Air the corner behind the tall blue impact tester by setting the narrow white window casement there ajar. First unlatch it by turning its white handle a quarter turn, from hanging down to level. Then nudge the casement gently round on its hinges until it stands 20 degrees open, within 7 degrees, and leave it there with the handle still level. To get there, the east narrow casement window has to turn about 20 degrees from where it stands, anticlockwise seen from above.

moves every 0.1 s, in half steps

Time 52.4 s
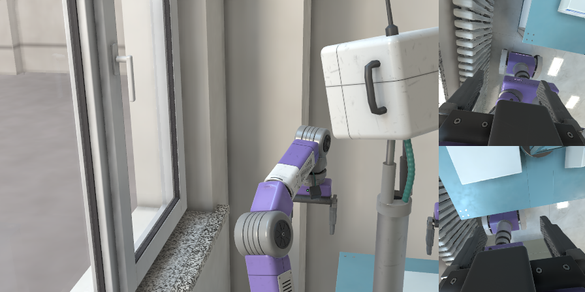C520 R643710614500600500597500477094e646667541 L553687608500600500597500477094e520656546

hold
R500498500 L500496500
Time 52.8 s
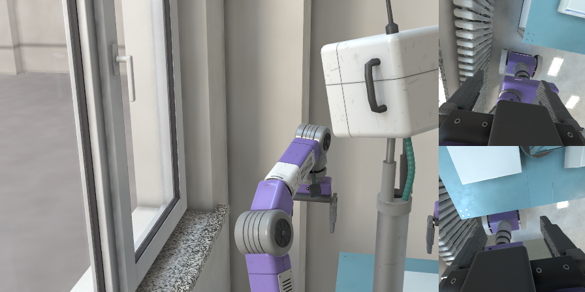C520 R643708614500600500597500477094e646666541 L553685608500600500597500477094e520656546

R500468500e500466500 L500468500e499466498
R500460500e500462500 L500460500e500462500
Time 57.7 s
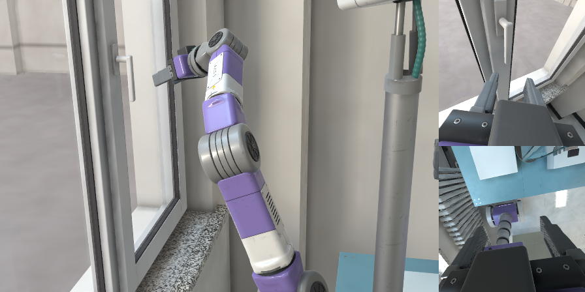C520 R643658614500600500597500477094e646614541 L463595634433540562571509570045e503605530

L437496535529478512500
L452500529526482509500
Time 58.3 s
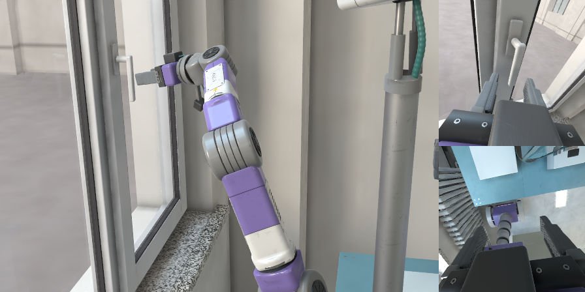C520 R643658614500600500597500477094e646614541 L453595640423524559561500580045e505605534

hold
L481506522498500497500
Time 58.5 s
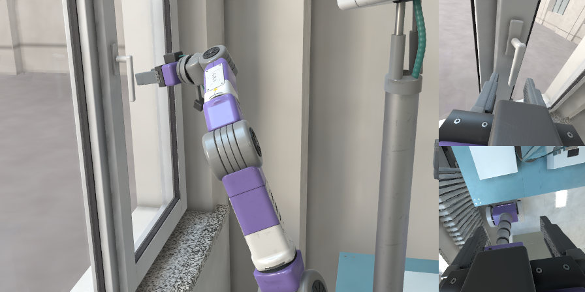C520 R643658614500600500597500477094e646614541 L453595640423524559561500579045e505605534

L462512544496498493500
L453516553497500495500
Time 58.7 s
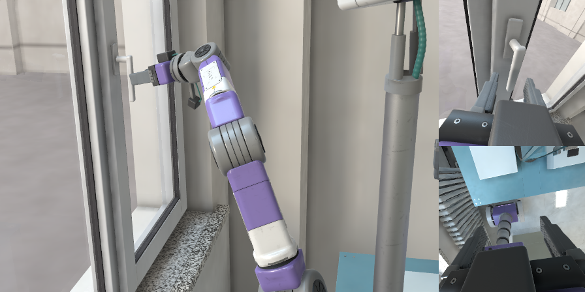C520 R643658614500600500597500477094e646614541 L448597646423527558560500580045e507605541

L453516548498500497500
L460512534
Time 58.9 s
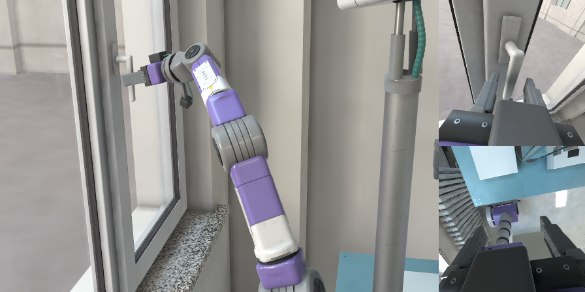C520 R643658614500600500597500477094e646614541 L443599651423529558560500580045e508607548

L473508521499500498460
L483506511500502500460
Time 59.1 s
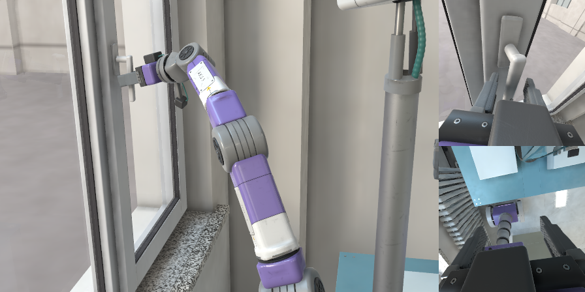C520 R643658614500600500597500477094e646614541 L441599652424529557560500580045e508608552

L491504508500502500460
L495502503500500500500
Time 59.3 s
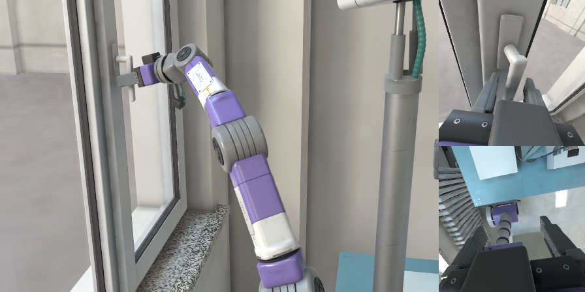C520 R643658614500600500597500477094e646614541 L439600653424529558561500580037e508609553

hold
L501500502500500500470
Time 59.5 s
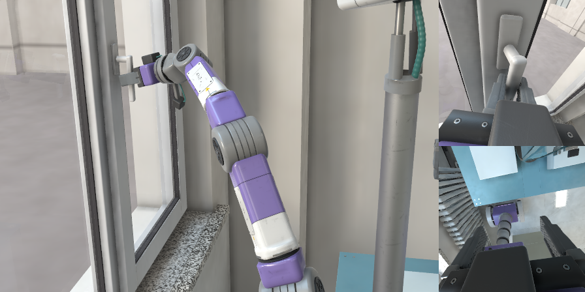C520 R643658614500600500597500477094e646614541 L439600653424529558561500580023e508609553

hold
hold
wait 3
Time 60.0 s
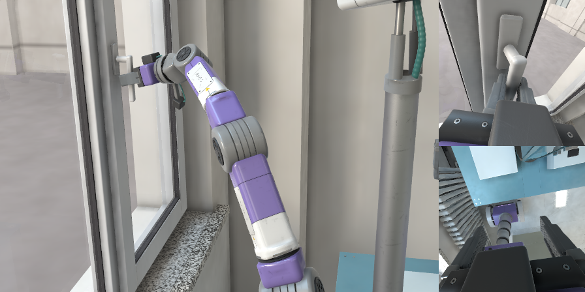C520 R643658614500600500597500477094e646614541 L439600653424529558561500580023e508609553

L502498506514500496500
L504498514527500494500
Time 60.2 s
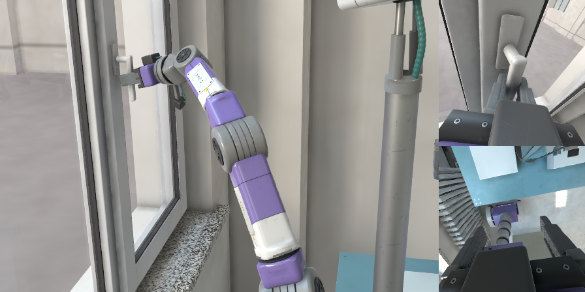C520 R643658614500600500597500477094e646614541 L440600654424526560561494579023e508609553

L504496517535500491500
L505494518538500489500
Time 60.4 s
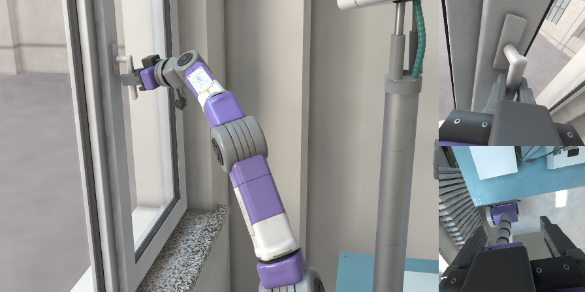C520 R643658614500600500597500477094e646614541 L440599656425522562561484578023e508608551

L505492518538500489500
L505492518538500489500
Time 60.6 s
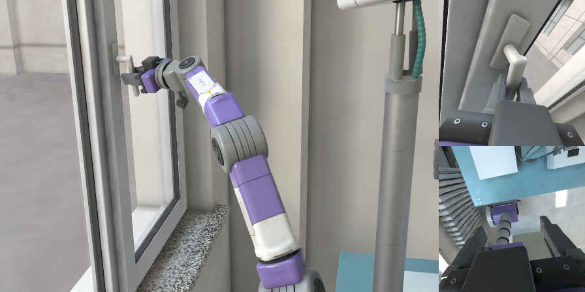C520 R643658614500600500597500477094e646614541 L440598658426513566559468574023e508608551

L504490517538500489500
L504488517538500489500
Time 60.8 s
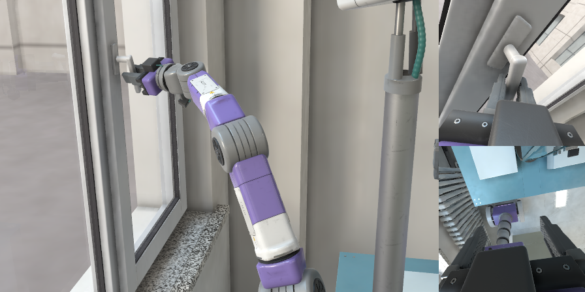C520 R643658614500600500597500477094e646614541 L441597659426508567558458570023e508608551

L506488516538500489500
L504486514538500489500
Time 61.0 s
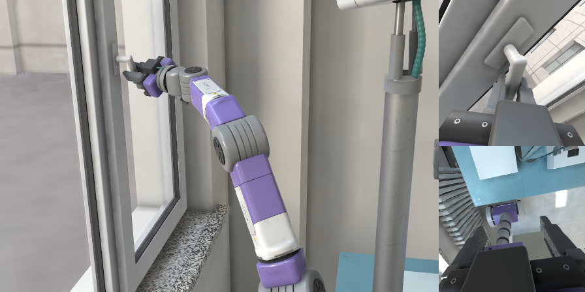C520 R643658614500600500597500477094e646614541 L441596661426501567557447563023e509608551

L504486514538500489500
L503484512538500489500
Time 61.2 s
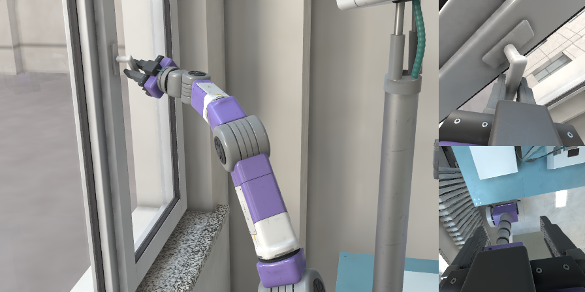C520 R643658614500600500597500477094e646614541 L442594662426492567554434552022e509608553

L503484512538500489500
L502484511537500490500e513508523
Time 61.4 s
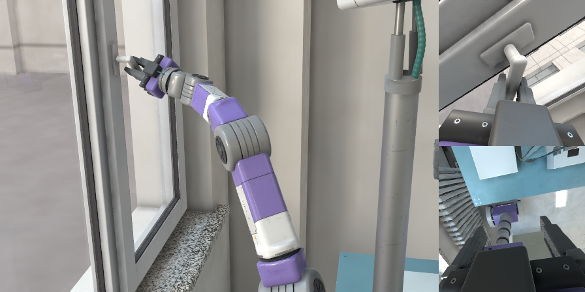C520 R643658614500600500597500477094e646614541 L442592663426485565552425542022e510609554

L501484509533500492500e513508523
L503486508530500492500e503508519
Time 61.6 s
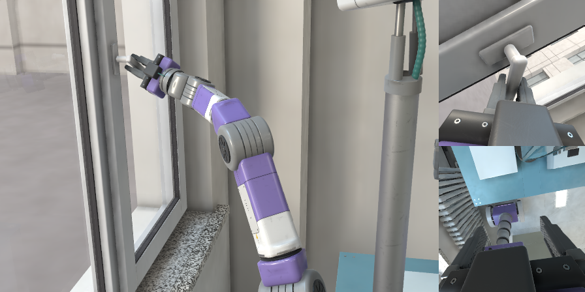C520 R643658614500600500597500477094e646615541 L442591664425480564550421535022e511610556

L501488509526500492500e484510513
L501492509520500494500e468514507
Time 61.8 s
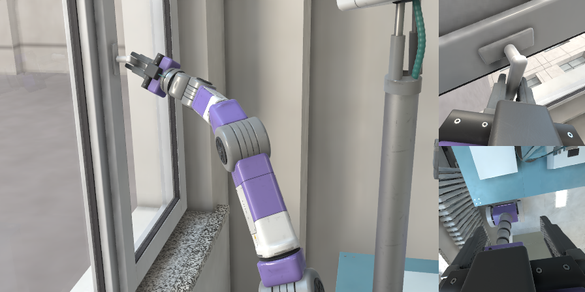C520 R643657614500600500597500477094e646614541 L442590664425475561548416525022e510611558

L502494506516500494500e463514503
L502494506514500496500e462516501
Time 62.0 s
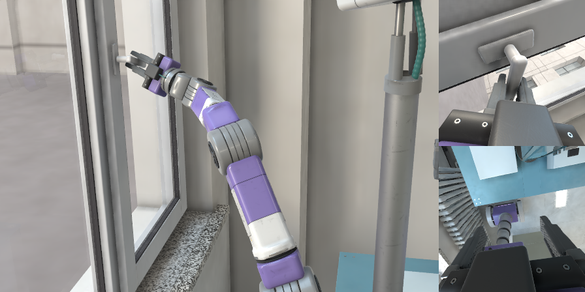C520 R643658614500600500597500477094e646614541 L442589664424473559547414521022e506612558

L503494508515502497500e463518503
L503492508515502497500e466520506
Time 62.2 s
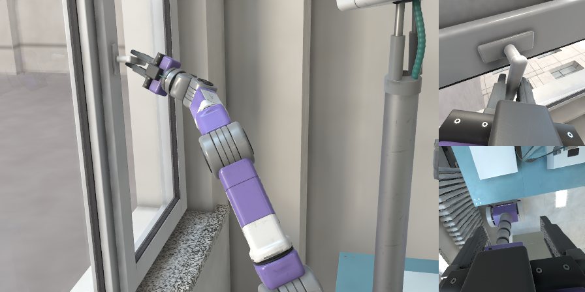C520 R643658614500600500597500477094e646614541 L442588664424471557546412516022e502614558

L503492508517502496500e463524510
L503490508520502494500e458528513
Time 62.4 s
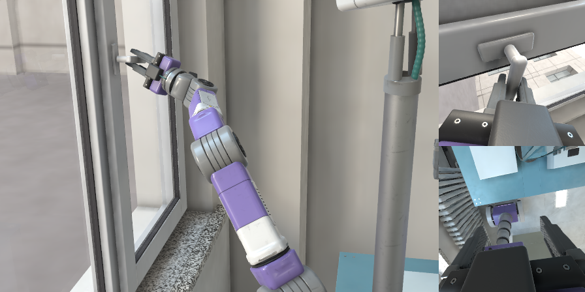C520 R643657614500600500597500477094e646615541 L442587665423468555544411510022e498616559

L503488508521502496500e458532516
L502488506523502494500e460536519
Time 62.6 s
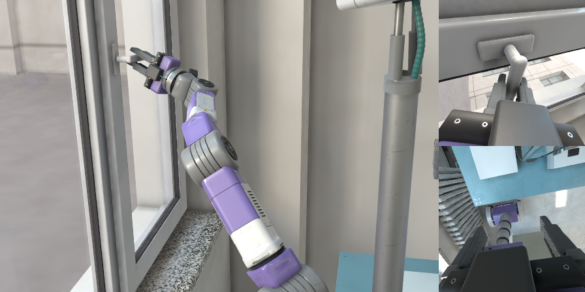C520 R643657614500600500597500477094e646614541 L442586665422465553543410503022e494619560

L502486506524502493500e463542524
L501486504524502493500e468544528
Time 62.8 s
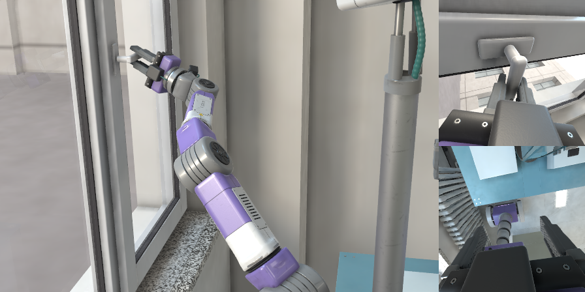C520 R643658614500600500597500477094e646614541 L442585664422463550541409496022e490624562

L501490504515502497500e482528519
L501496504506502498500
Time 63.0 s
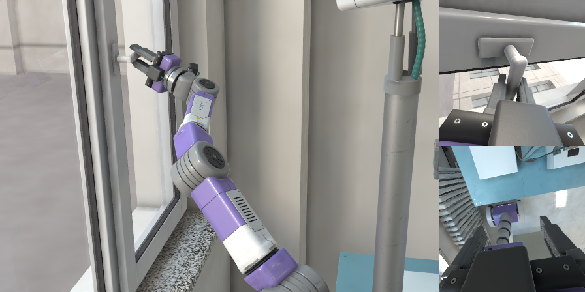C520 R643657614500600500597500477094e646614541 L442584664421461548540409491022e488627564

hold
hold
L511498502502498499500
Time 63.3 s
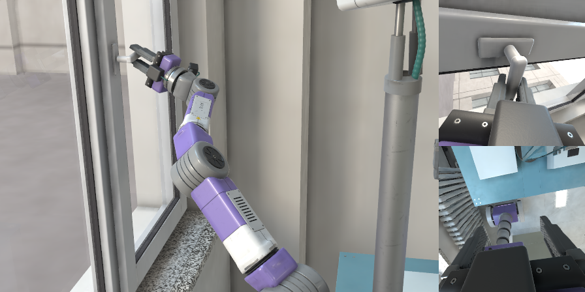C520 R643657614500600500597500477094e646614541 L442584664421461547540409491022e488627564

L524498501502496499500
L542498498502494499500
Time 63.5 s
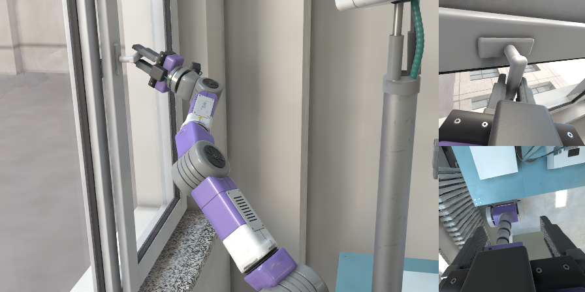C520 R643657614500600500597500477094e646614541 L444584664420461546540409491022e489627565

L557498498502490499500
L567498499500488500500
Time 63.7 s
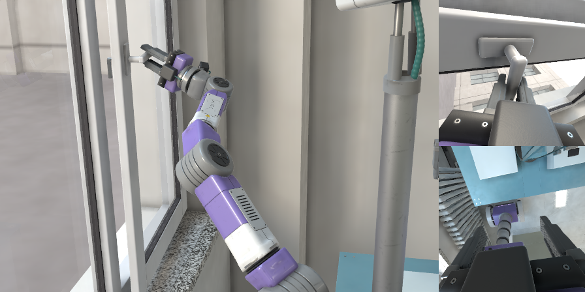C520 R643657614500600500597500477094e646614541 L451584663418461541540409494022e491626566

L569498499500488500500
L570498501500488500500
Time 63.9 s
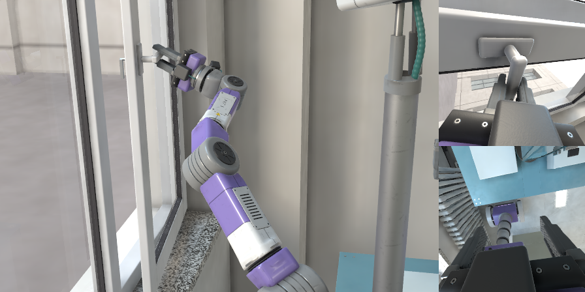C520 R643658614500600500597500477094e646614541 L458584662415461536540409496022e494626569

L570498504500490500500
L569498507500490500500
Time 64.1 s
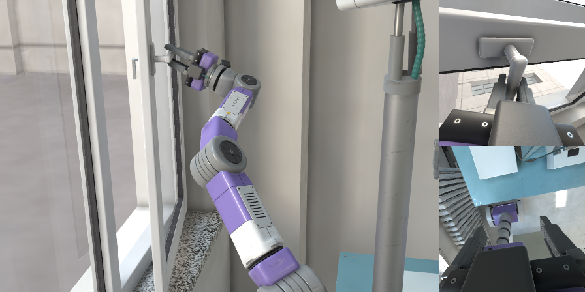C520 R643657614500600500597500477094e646614541 L464584662414461533540408497022e498627573

L568498508501490502500
L569498509501490502500e556502533
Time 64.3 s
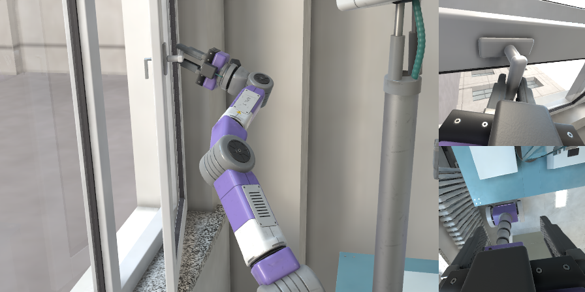C520 R643657614500600500597500477094e646614541 L473584662412461527540408500022e502628577

L568498512501490502500e566498530
L564498513500490500500e563504530
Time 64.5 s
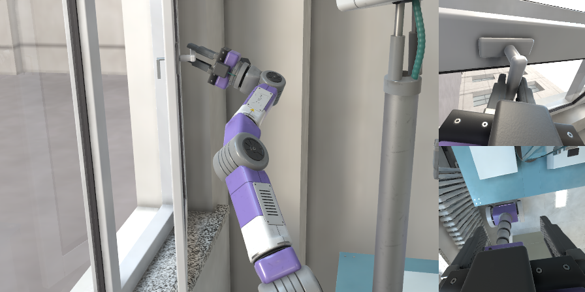C520 R643657614500600500597500477094e646615541 L480584663410461522540408502022e510628581

L555498514500492500500e557510527
L541498514501496502500e544510519
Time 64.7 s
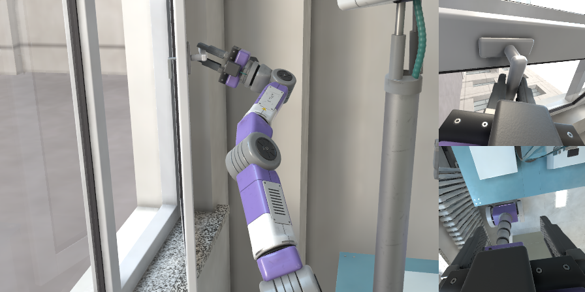C520 R643658614500600500597500477094e646614541 L485584664409462518540408504022e516629584

L527496511499500503500e528506513
L514496510e513500506
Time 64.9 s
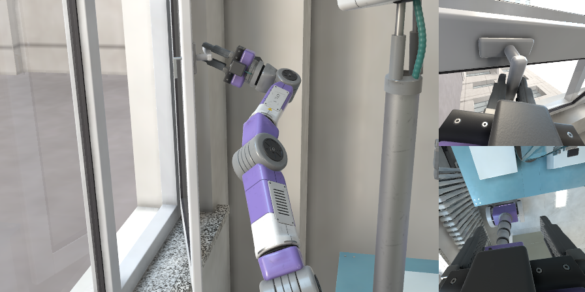C520 R643658614500600500597500477094e646614541 L488584664409461517540408505022e520631586

hold
L500496507501504502500
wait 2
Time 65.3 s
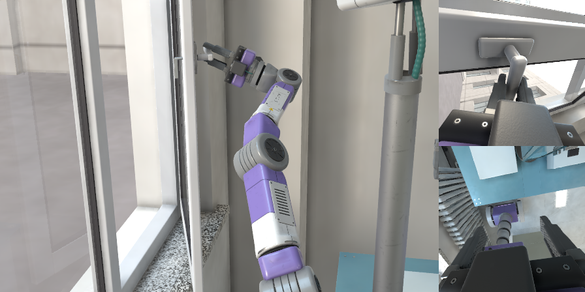C520 R643657614500600500597500477094e646614541 L488584664409461517540408505022e521631586

L500496507501504502524
hold
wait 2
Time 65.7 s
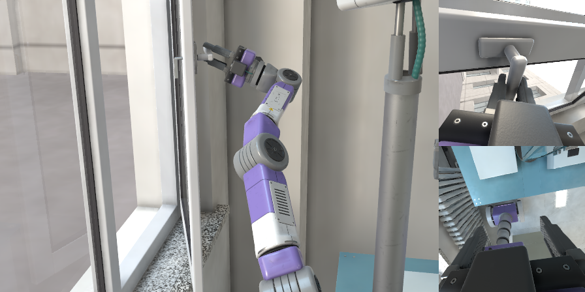C520 R643657614500600500597500477094e646614541 L488584664409461517540409505023e521631586

hold
L498502501
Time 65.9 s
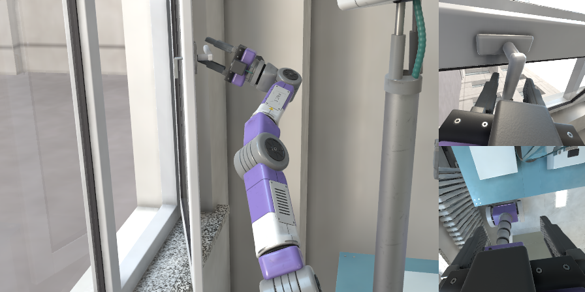C520 R643658614500600500597500477094e646614541 L488584665410461518541409504046e521631586

L503502498
L526512492
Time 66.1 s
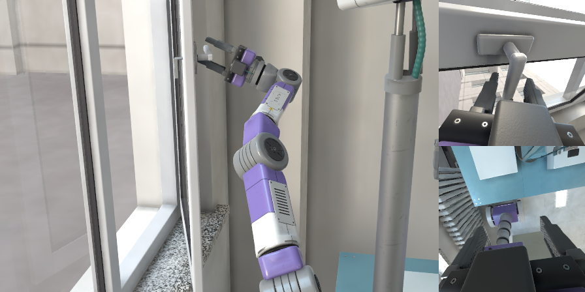C520 R643658614500600500597500477094e646614541 L488584665410460518541409504046e521630586

L557526488e517484489
L581536484e534478487
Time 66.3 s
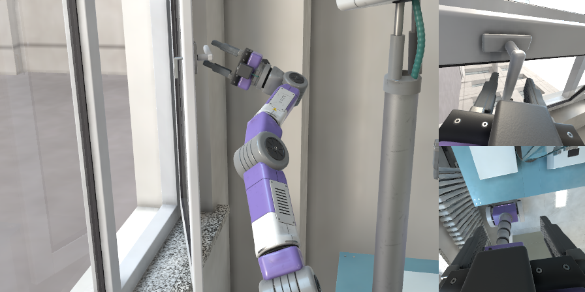C520 R643658614500600500597500477094e646614541 L494587664410460518541409504046e522629585

L592538482e544482490
L580534483e540488495
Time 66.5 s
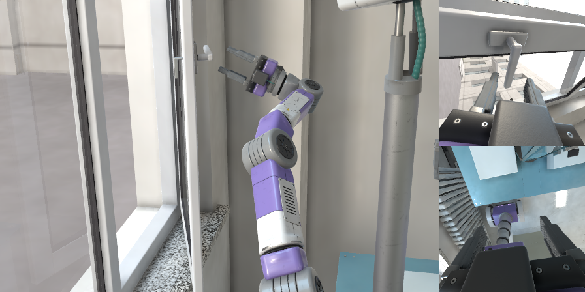C520 R643658614500600500597500477094e646614541 L504591662410460518541409504046e527626583

L560528486
L532516493
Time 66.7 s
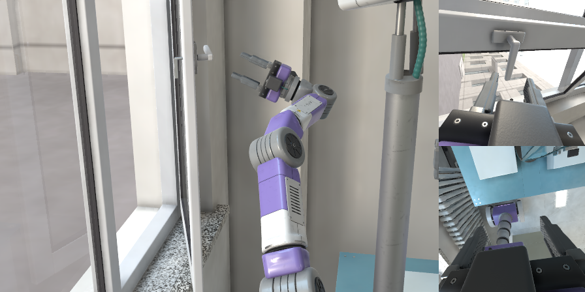C520 R643658614500600500597500477094e646614541 L512594660410460518541409504046e530626583

hold
L500500500
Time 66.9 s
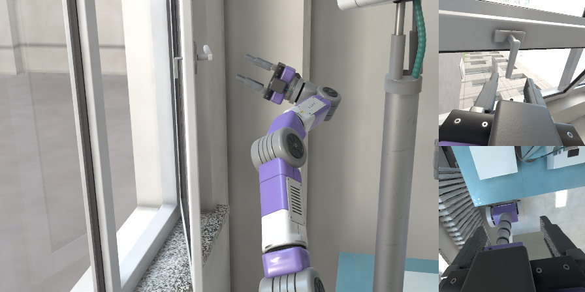C520 R643658614500600500597500477094e646614541 L513595660410460518541409504046e531626583

hold
hold
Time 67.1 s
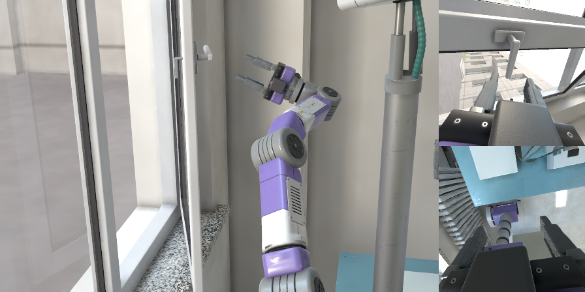C520 R643658614500600500597500477094e646614541 L513595660410460518541409504046e531626583

hold
hold
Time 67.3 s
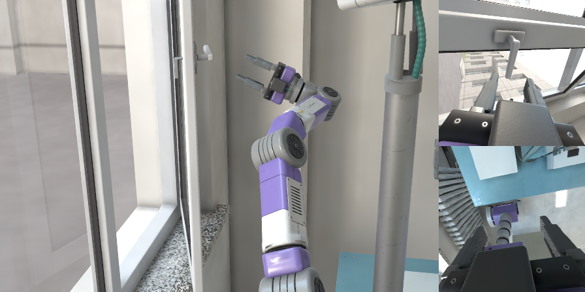C520 R643658614500600500597500477094e646614541 L513595660410460518541409504046e531626583

hold
hold
